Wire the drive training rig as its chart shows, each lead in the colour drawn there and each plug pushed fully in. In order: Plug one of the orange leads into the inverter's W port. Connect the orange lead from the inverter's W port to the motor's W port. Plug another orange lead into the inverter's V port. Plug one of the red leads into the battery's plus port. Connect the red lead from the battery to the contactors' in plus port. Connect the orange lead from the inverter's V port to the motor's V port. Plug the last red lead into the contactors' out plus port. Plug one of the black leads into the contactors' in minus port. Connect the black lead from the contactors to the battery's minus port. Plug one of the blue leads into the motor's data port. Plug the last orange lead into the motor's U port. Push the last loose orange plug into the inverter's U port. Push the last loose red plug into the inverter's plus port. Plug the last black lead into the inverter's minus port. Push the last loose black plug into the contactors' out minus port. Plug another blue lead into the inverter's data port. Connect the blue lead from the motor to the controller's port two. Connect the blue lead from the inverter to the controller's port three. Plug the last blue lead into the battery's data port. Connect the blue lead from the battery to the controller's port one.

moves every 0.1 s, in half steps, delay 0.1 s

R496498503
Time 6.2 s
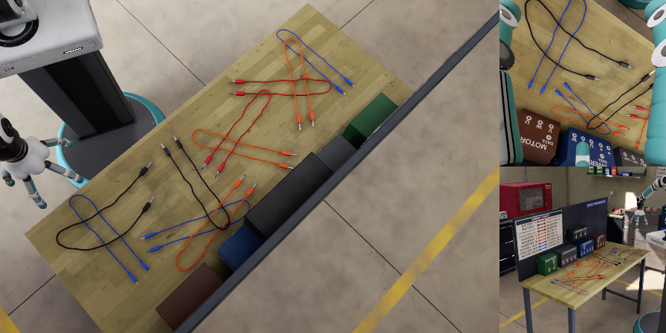C572 R375748328500600500593500536158t500410647i585472647m553573647r447573647l415472647e347631409

R498492502
R498478502e500482500
R498462500e500464500
R496452501e500456500
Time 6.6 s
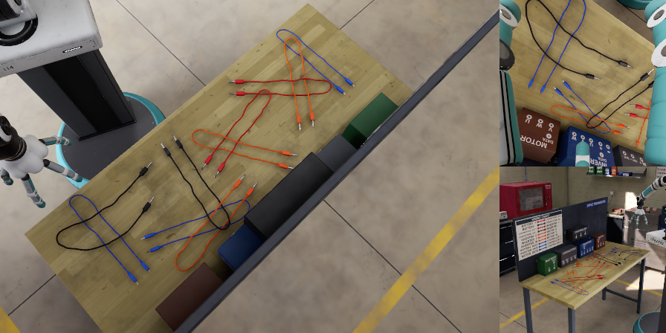C572 R375745328500600500593500536158t500410647i585472647m553573647r447573647l415472647e347629410

R496452503e498456502
R496454503e500458502
R498464502e502460498
R498480500e503472493
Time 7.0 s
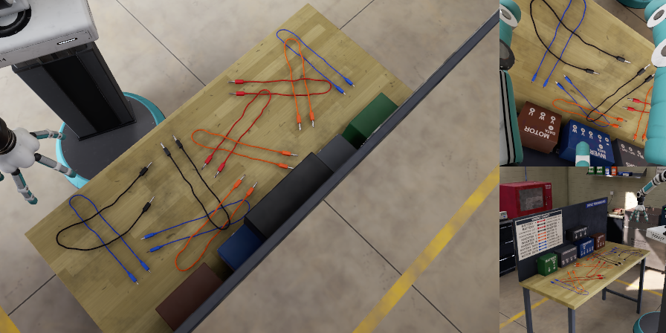C572 R375735328500600500593500536158t500410647i585472647m553573647r447573647l415472647e346620410

hold
hold
R496498503
hold
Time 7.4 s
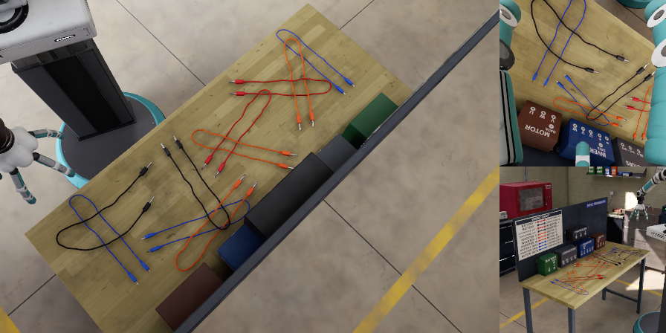C572 R375733327500600500593500536158t500410647i585472647m553573647r447573647l415472647e347616409

hold
B501504500
B504512500
B508522500
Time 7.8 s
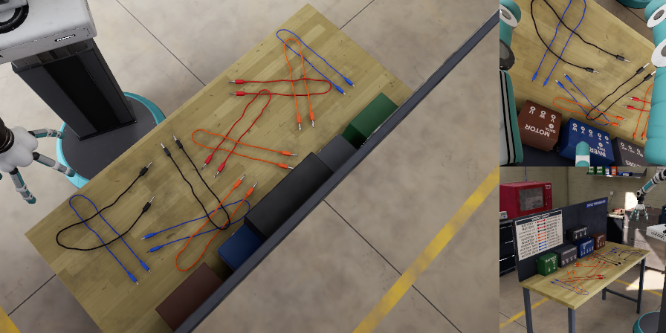C572 R376733328500600500593500536158t500410647i585472647m553573647r447573647l415472647e347616409

B511533501
B514542501
B516549501
B518555501
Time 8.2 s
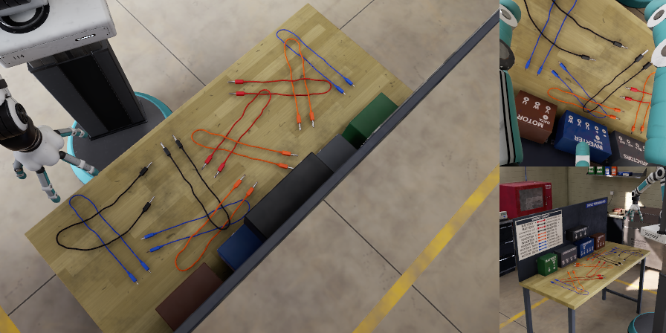C572 R393733328500600500593500536158t500410647i585472647m553573647r447573647l415472647e362616410

B520559501
B521561501
B520561501
B519560501
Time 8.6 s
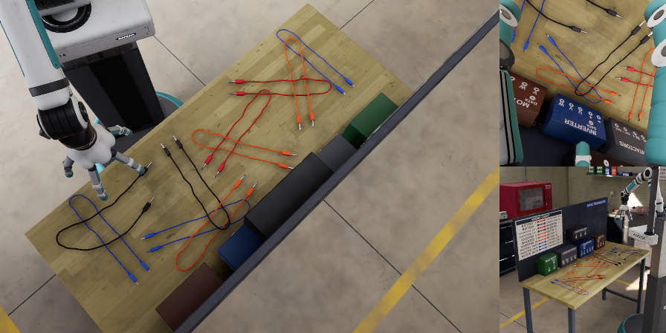C572 R421733330500600500593500536158t500410647i585472647m553573647r447573647l415472647e389616411

B518556501
B517551501
B515544501
B512535501
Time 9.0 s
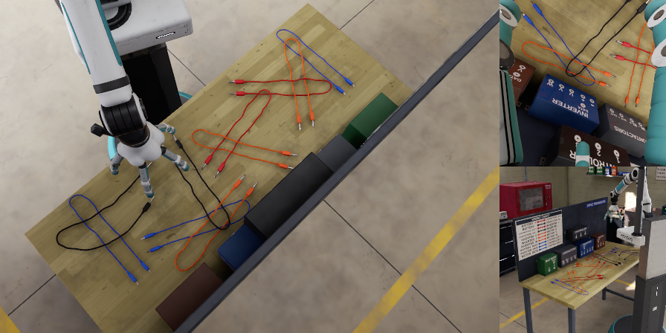C572 R447733332500600500593500537158t500410647i585472647m553573647r447573647l415472647e415616413

B509526501
B505516500
hold
hold
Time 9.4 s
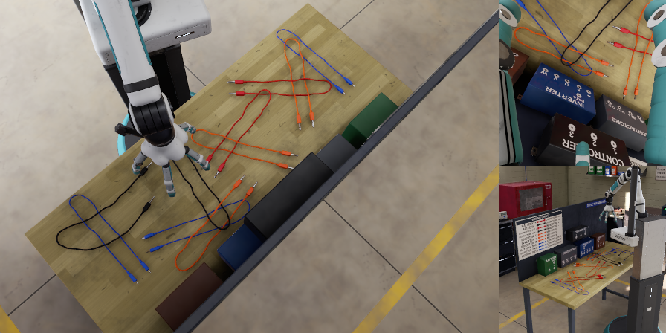C572 R458733332500600500593500537158t500410647i585472647m553573647r447573647l415472647e428616414

hold
hold
hold
R500500502500506498500t500502500i498501500m499498500r501498500l502501500
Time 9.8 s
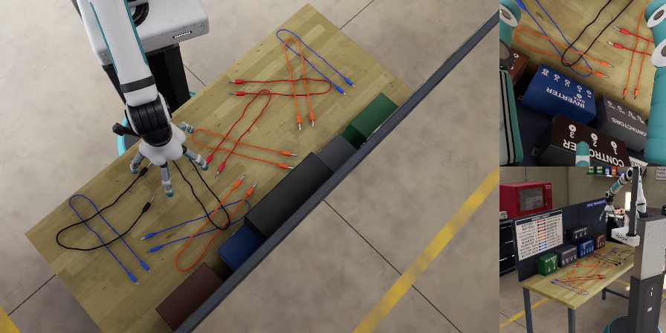C572 R457733332500600500593500537158t500410647i585472647m553573647r447573647l415472647e428616413

R498498502497512494500t500505500i495502500m497496500r503496500l505502500
R499500506497518492500t500508500i492503500m495493500r505493500l508503500
R499502508496524490500t500510500i491503500m494492500r506492500l509503500
R506506509498530486500t500510500i490503500m494492500r506492500l510503500
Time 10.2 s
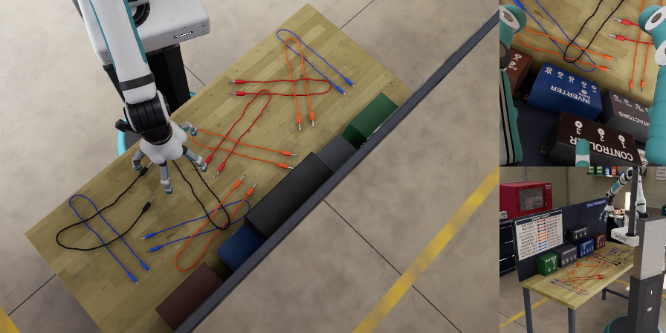C572 R458734333504600498596497526149t500417647i578475647m548567647r452567647l422475647e428616415

R512508514498534486500t500507500i490503500m494492500r506492500l510503500
R517510518498536486500t500505500i490503500m494492500r506492500l510503500
R519512519499534484500t500505500i490503500m494491500r506491500l510503500
R520514521500534486500t500506500i490503500m494491500r506491500l510503500
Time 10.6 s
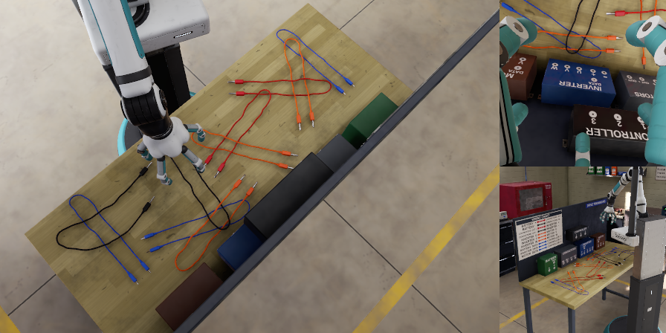C572 R462736335514599494599486501125t500427647i566479647m541556647r459556647l434479647e426615417

R522514521502534486500t500507500i490503500m494491500r506491500l510503500
R526516522502534486500t500508500i489503500m493491500r507491500l511503500
R528518524502536486500t500509500i489504500m493491500r507491500l511504500
R528518526504536487500t500509500i489504500m493491500r507491500l511504500
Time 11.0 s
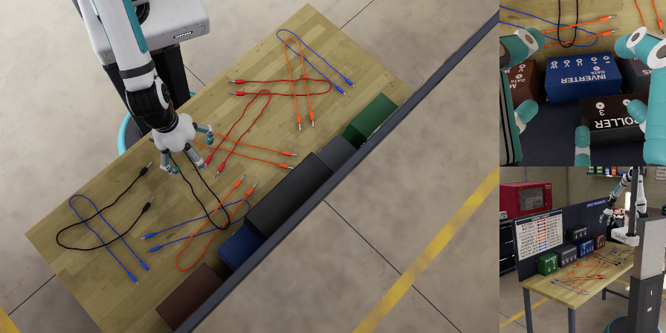C572 R468740340522597490594476474102t500436647i554482647m533546647r467546647l446482647e426614420

R529520528506534487500t500509500i489504500m493491500r507491500l511504500
R533522529506534487500t500508500i489504500m493491500r507491500l511504500
R533522529506534487500t500509500i489504500m493490500r507490500l511504500
R535522531506534487500t500510500i489503500m493490500r507490500l511503500
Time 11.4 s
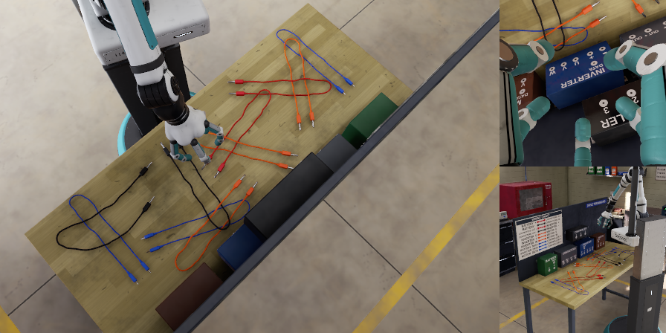C572 R476745346528595487581469449076t500447647i541487647m525535647r475535647l459487647e427614420

R537524531508534489500t500511500i494502500m497495500r504495500l506502500
R538526533509534491500t500511499i494502499m497495499r503495499l506502499
R540526534509536491500t500511499m498497499r502497499
R542526534508536489500t500506500
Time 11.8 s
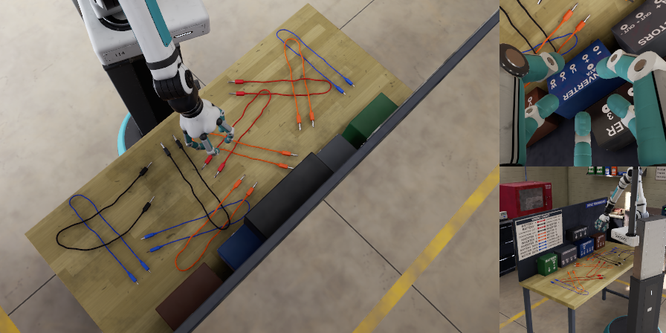C572 R485751352532594485561467428055t500461647i532490647m520527647r480527647l468490647e430615420

R542528536509534491500t500505500
R544530536509534493500t500501500
R546530537509534493500t500506498i491503497m494492497r506492497l509503497
R547532539507534493500t500501500i499500500m499500500r501500500l501500500
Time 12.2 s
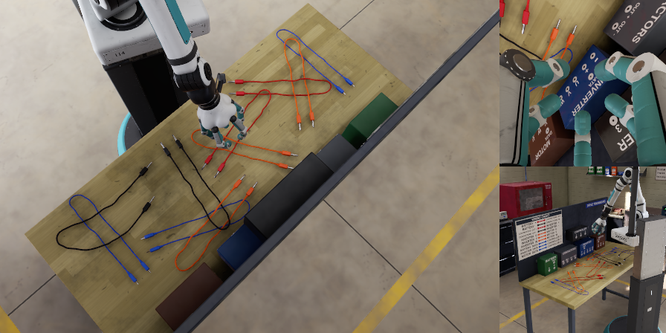C572 R495758360533593482537470412048t500467646i530491646m519525646r481525646l470490646e436616417

R547532539507536493500t500503499i496501499m498497499r502497499l504501499
R549532539507536493500t500510497i488504495m493490495r507490495l512504495
R551532541505536493500t500500501i503499501m502502501r498502501l497499501
R551534541505536493500
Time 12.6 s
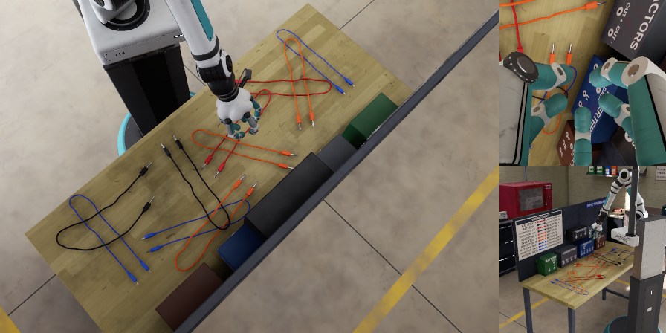C572 R506766368532592478510473404030t500474644i521493643m513518643r487518643l479493643e445619415

R553534540503534493500
R553534540501534494500
R551534541501536492500
R549534541501536492500
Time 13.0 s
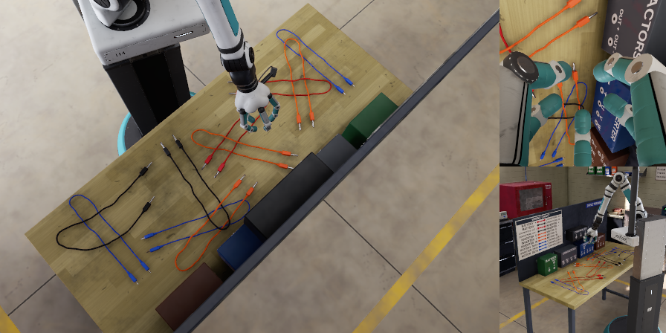C572 R518774377529591471482475405045t500469647i529491646m518524646r482524646l471491646e459625416

R551536541499536492500
R549538539498534490500
R547538539498534488500
R544536538496534488500
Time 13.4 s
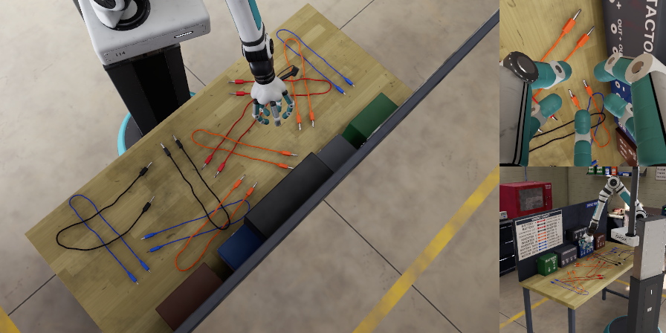C572 R530783385525589462455476414045t500469647i529491646m518525646r482525646l471491646e473632420

R544536536496534488500
R542536534496534486500
R540536534494534487500
R538536533494534485500
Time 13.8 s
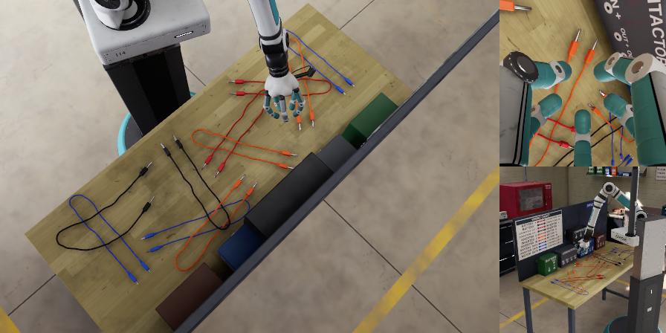C572 R540792393522586453432479430045t500469647i529491646m518525646r482525646l471491646e485642427

R537536531496534485500
R535534529495532483500
R533534527495532483500
R533534527495532483500
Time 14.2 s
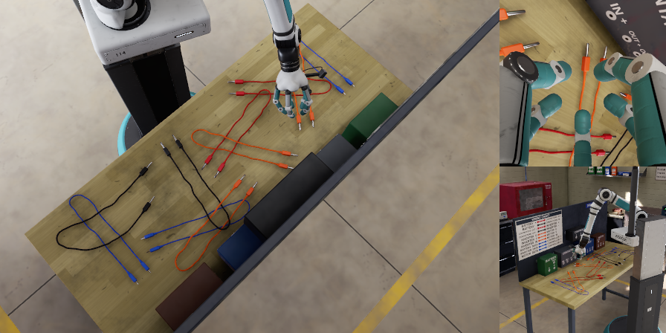C572 R548800399519581444414486451045t500469647i529491646m518525646r482525646l471491646e495654435

R530534526495532483500
R528534524495532483500
R526534522495532481500
R524534521495532481500
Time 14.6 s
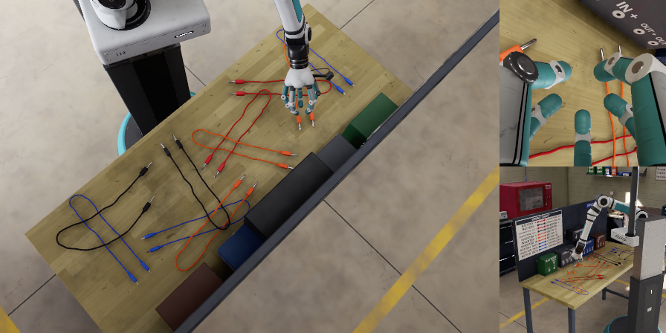C572 R555808405514577437403497475045t500469647i529491646m518525646r482525646l471491646e501666441

R521534517497532480500
R519534515497532480500
R516534514497532482500
R512532510497528484500
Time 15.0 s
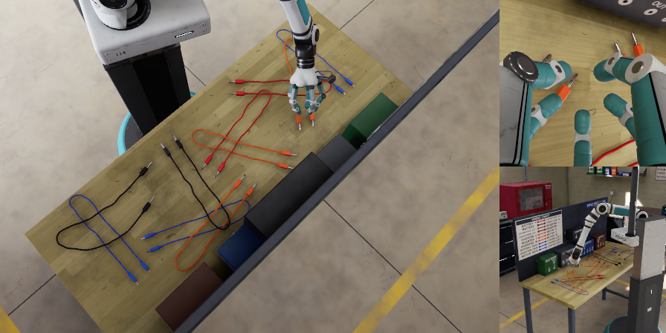C572 R560816408508573432401511500045t500469647i529491646m518525646r482525646l471491646e505679446

R507528507496524485500
R503522504496518488500
R500516502499514492500
R500508500
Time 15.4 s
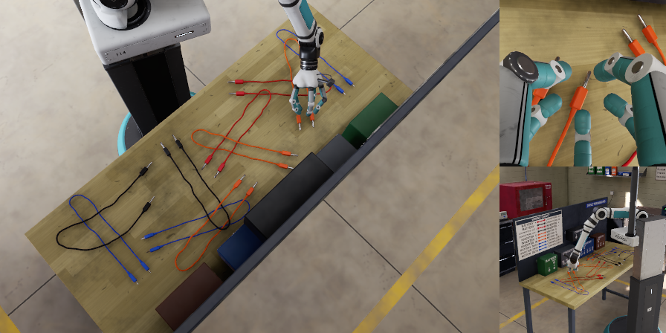C572 R562822410503571429403520516045t500469647i529491646m518525646r482525646l471491646e507689448

R498502500
hold
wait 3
R498496498
R496496499
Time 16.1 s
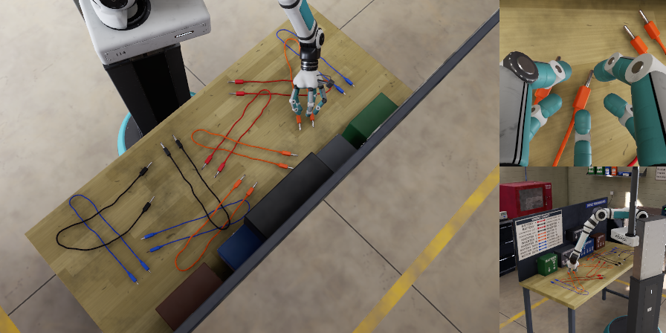C572 R562823410503571429404521518045t500469647i529491646m518525646r482525646l471491646e507691448

hold
hold
hold
R485504492
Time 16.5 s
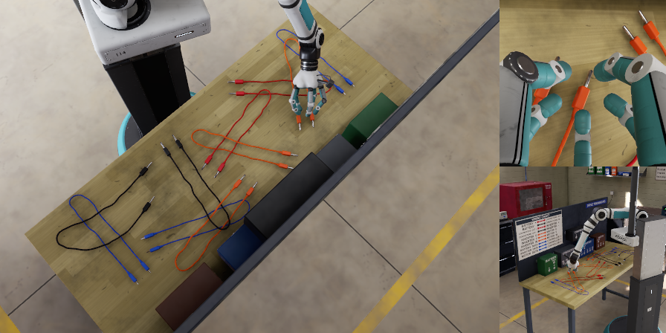C572 R562822410503571429404521518045t500469647i529491646m518525646r482525646l471491646e507691448

R473514486500500498500
R471524484500498498500
R476528488
R487526492
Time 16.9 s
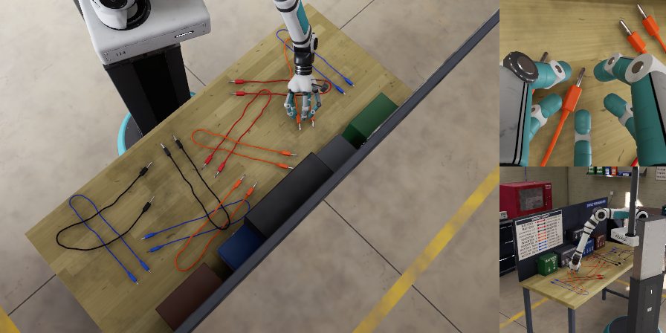C572 R557827407504571429404522517045t500469647i529491646m518525646r482525646l471491646e507691447

R495522497
R496518501
R496512501
hold
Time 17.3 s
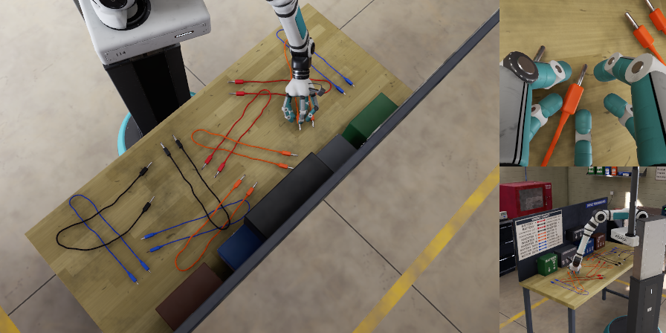C572 R556831406504571429404522517044t500469647i529491646m518525646r484524646l473490646e508695446

R498504498
R498504498r496502502l496501502
Rr495502502l495501502
Rr494503502l494501502
R498500498r494503503
R498498498t500502500i499500500m499499500r496501502l497502502
Rt500506500i496501500m497497500r500497501l502502501
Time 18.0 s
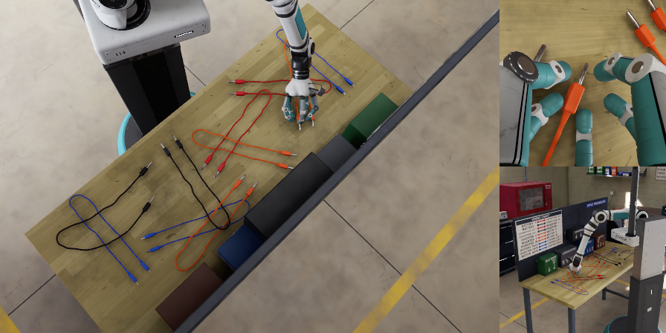C572 R556831406504571429404522517044t500469647i529491646m518525646r484524646l473490646e508696446

Rt500509500i492502501m495494501r503494501l506503501
Rt500510500i490503500m494492500r505491500l509504500
Rt500511500i489504500m493491500r506491500l511504500
Rt500511500i489504500m493490500r502497500l504501500
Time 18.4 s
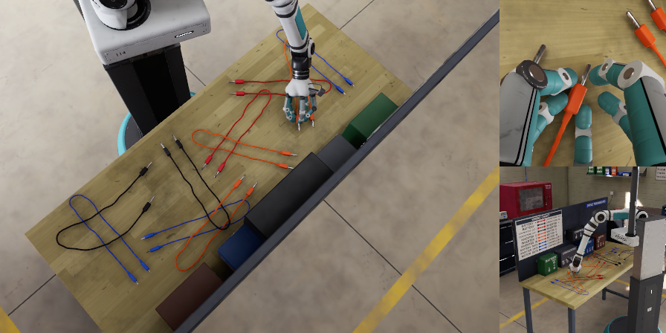C572 R556831406504571429404522517028t500479647i521493647m513518647r487519647l479493647e508696446

Rt500506500i495502500m497495500r498500499l498501499
Rt500504499i494502499m497495499
Rt500503498i495502497m497496497r503492497l508504497
Rt500510494i486505491m491488491r511483491l519507491
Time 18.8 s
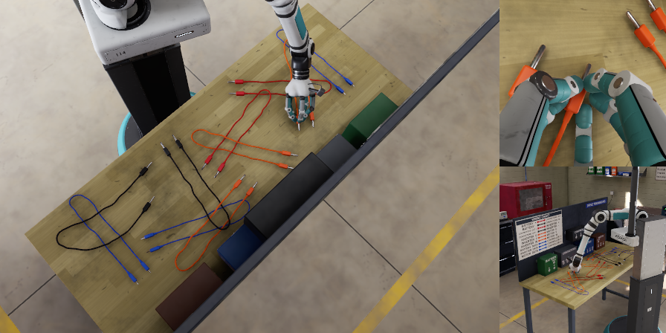C572 R556831406504571429404522517016t500488647i513496647m508511647r487519647l479492647e508696446

Rt500516489i478507483m486481483r517475483l528510483
Rt500519486i473508478m485478479r516472478l530514478
Rt500515490i477507483m487481483r513476482l525513482
Rt500511493i483505488m490486488r509481487l518512487
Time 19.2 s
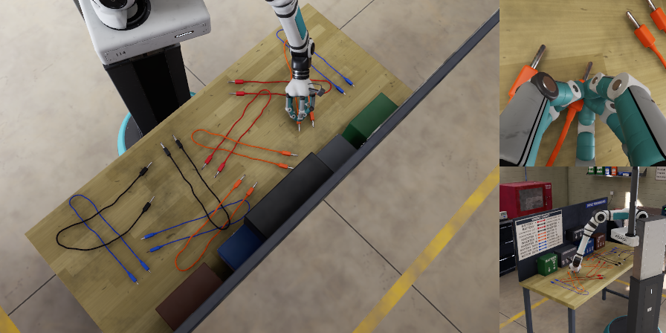C572 R556831406504571429404522517005t500492643i509498643m505508644r495514645l488491645e508696446

Rl518512487
hold
hold
R496486499500498500500
R496474499
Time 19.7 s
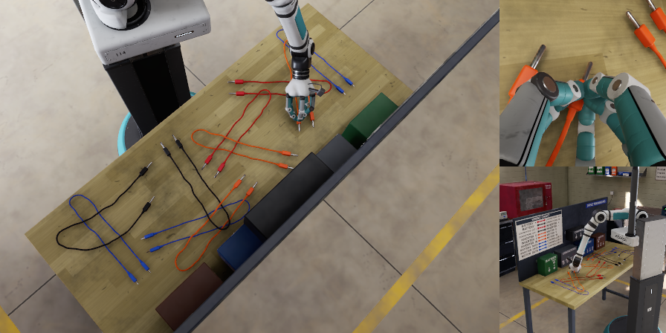C572 R556831406504571429404522517005t500492644i509498644m505508644r495514645l487491645e508696446

R493462497500498500500
R489452492498496498500
R479440483498494498500
R468434475498492500500
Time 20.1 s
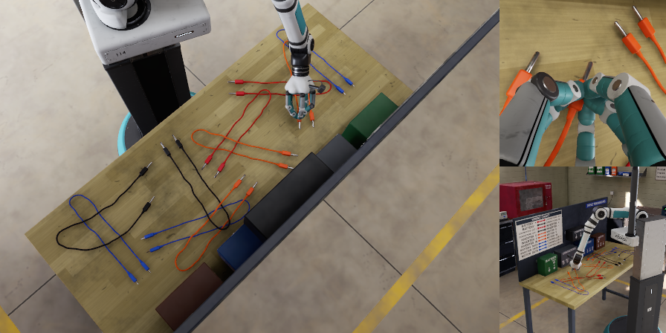C572 R555824405506570429404523514005t500492644i509498644m505508644r495514645l487491645e507688446

R456432462498490500500
R446434452496488501500
R439442445496488501500
R432450440496488499500
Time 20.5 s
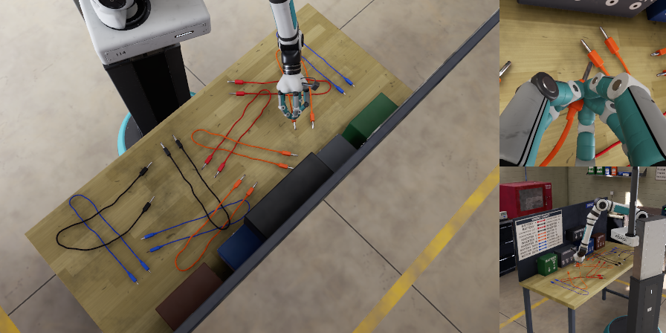C572 R546809398512569428403523506005t500492644i509498644m505508644r495514645l487491645e503671441

R429458436496488499500
R429466436496488501500t500513492i480506486m489483486r510478485l521513484
R429472434496488501500t500511492i482505487m490485487r509480486l520513485
R429476432496488499500t500511493i483505488m490486488r509481487l518513487
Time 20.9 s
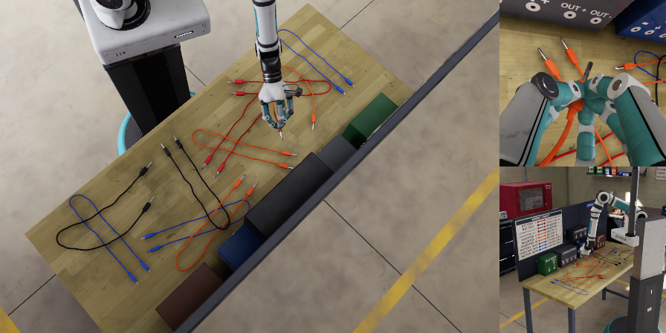C572 R532800384519567428403523496005t500492644i509498644m505508644r495514645l487491645e497659431

R431482432496488499500
R431486432496488499500
R430488430496488499500
R428492430496488499500
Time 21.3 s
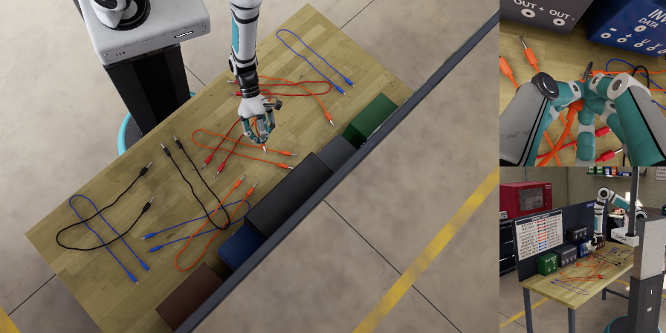C572 R517796368526565429404524487005t500493644i509498644m505508644r495514645l487491645e491654416

R430498430496488499500
R430502430496486499500
R432504430496486499500
R434506427498488498500
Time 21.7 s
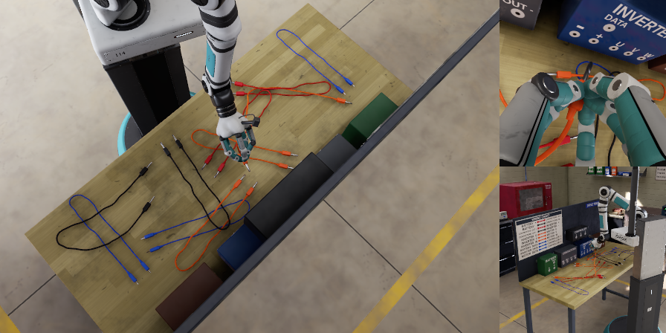C572 R502796353534563430406524477005t500493644i509498644m505508644r495514645l487491645e482654396

R434512427498488498500
R436516425495488497500r508480487
R439520425495486497500
R441526424498486498500
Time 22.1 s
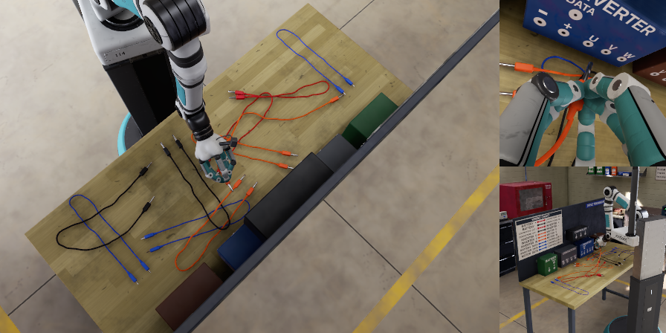C572 R488798336541561432409525467005t500493644i509498644m505508644r495514645l487491645e465659375

R447534423498486498500
R454540424498488498500
R462550427498488498500t500512492i481505487m490484487r509479486l520513485
R471558430497488496500t500514490i479506484m488482484r511477483l523514482
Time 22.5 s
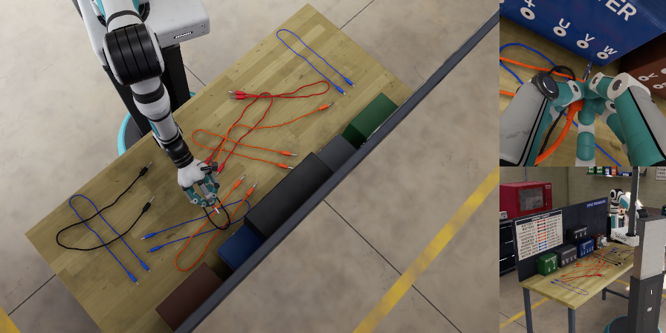C572 R477806319548559435413525458005t500493644i509498644m505508644r495514645l487491645e446668360

R484560440498490498500t500516489i476507482m486480482r513475481l525515480
R497556454498492498500t500517488i475507480m486479480r513474479l526516478
R505546469498494498500
R509534482498496500500
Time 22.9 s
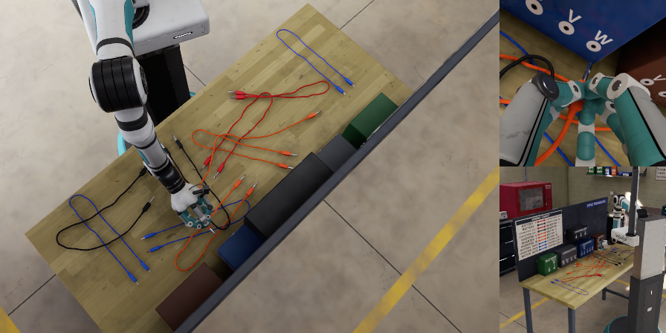C572 R474819305555557438417526451005t500493644i509498644m505508644r495514645l488491645e437682353

R505516493t500514490i478506483m487481483r511476482l523515482
Rt500512492i481505486m489483486r509478485l520514485
R498498500t500510493i483504488m490485488r508481487l518513487
hold
